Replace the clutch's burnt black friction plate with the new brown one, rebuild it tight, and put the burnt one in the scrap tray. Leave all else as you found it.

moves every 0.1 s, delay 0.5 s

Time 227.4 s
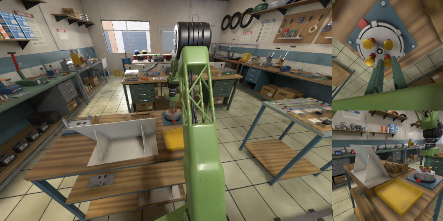C532 R515630468500600500403500526019e525498376 E478532

hold
hold
R501499500500500500510
R501499500500500500509
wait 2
R500500500500508500500
R500500500500523500500
R500500500500535500500
R500500500500540500500
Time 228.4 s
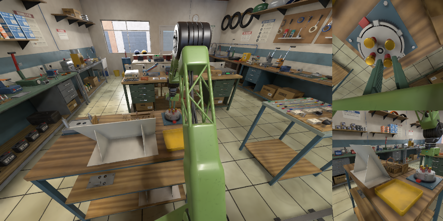C531 R515630468500600500403500525028e525498376 E478532

R500500500500541500500
R500500500500540500500
R500500500500540500500
R500500500500541500500
R500500500500541500500
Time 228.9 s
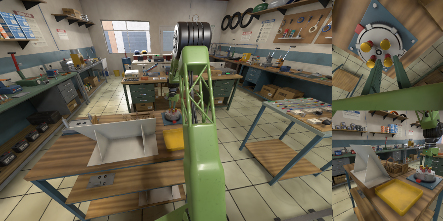C531 R515630468500600500420500560028e525498376 E478532

R500500500500540500500
R500500500500540500500
R500500500500540500500
R500500500500540500500
R500500500500540500500
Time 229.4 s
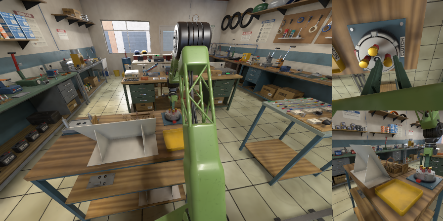C531 R515630468500600500484500599028e525498376 E478532

R500500500500541500500
R500500500500541500500
R500500500500540500500
R500500500500529501500
R500500500500513501500
